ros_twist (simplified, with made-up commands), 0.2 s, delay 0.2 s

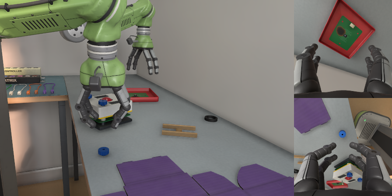R 423 -78 82, -7 20 -98, -96 -27 1, 33, tips 18 -24 146, 18 24 147, -18 24 147, -18 -24 146. L 367 453 127, 0 0 -100, -85 53 0, 126, tips 18 73 147, 18 -73 147, -18 -73 147, -18 73 147. Base. Camera 632 -545 270, -22 94 -26, 97 24 4

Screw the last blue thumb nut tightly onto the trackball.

right_twist: {linear: {x: -0.004, y: 0.000, z: -0.025}, angular: {x: 0.01, y: 0.00, z: 0.01}}
right_gripper: {position: 0.033}
right_thumb: {thumb_x: 0.000, thumb_y: 0.000, thumb_z: 0.000}
right_index: {index_x: 0.000, index_y: 0.000, index_z: 0.000}
right_middle: {middle_x: 0.000, middle_y: 0.000, middle_z: 0.000}
right_ring: {ring_x: 0.000, ring_y: 0.000, ring_z: 0.000}
left_twist: {linear: {x: 0.000, y: 0.000, z: 0.000}, angular: {x: 0.00, y: 0.00, z: 0.00}}
left_gripper: {position: 0.126}
left_thumb: {thumb_x: 0.000, thumb_y: 0.000, thumb_z: 0.000}
left_index: {index_x: 0.000, index_y: 0.000, index_z: 0.000}
left_middle: {middle_x: 0.000, middle_y: 0.000, middle_z: 0.000}
left_ring: {ring_x: 0.000, ring_y: 0.000, ring_z: 0.000}
cmd_vel: {linear: {x: 0.000, y: 0.000}, angular: {z: 0.00}}
